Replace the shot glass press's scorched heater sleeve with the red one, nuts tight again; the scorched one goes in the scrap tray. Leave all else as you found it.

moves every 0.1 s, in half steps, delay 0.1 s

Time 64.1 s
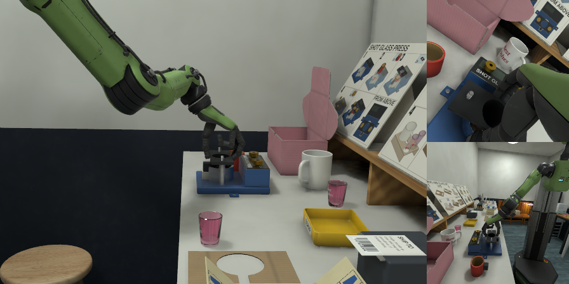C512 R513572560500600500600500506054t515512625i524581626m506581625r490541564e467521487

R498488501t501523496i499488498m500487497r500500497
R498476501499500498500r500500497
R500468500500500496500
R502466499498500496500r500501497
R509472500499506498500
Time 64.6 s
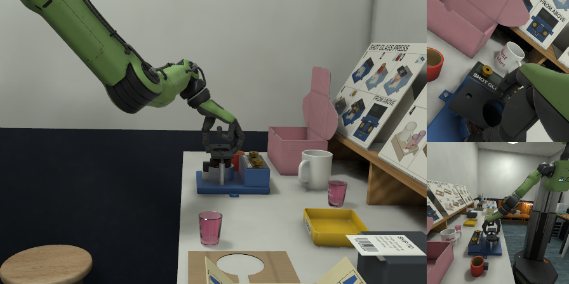C512 R513567560502600500600498506053t515512624i524580625m507580625r490541560e468520486

R520482504500514500500
R528492503501518502500r500501497
R530498504501518502500
R529500500501516502500
R524500500501514502500
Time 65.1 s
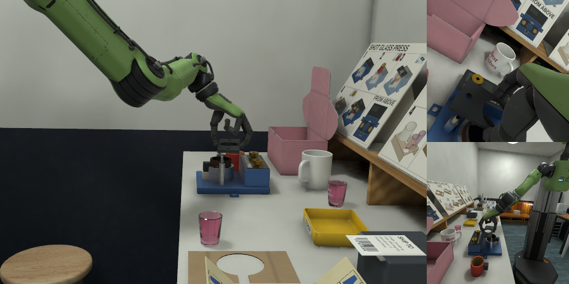C512 R520564561501600500600499492053t515512624i524580625m507580625r490542556e470517492

hold
R504498498500504500500
hold
hold
R521502502499498498500
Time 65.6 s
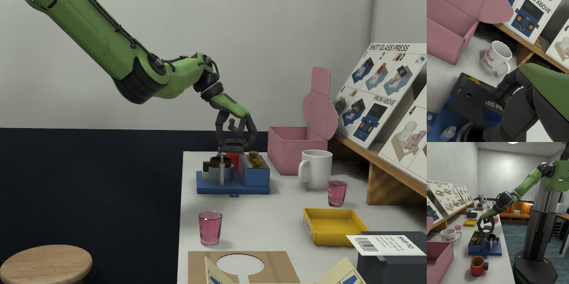C512 R522564561500600500599500487053t515512624i524580625m507580625r490542556e470516494

R542504505499496498500
R558506506497494499500
R564508505497494499500
R550510503499492498500
R529514500501492497500
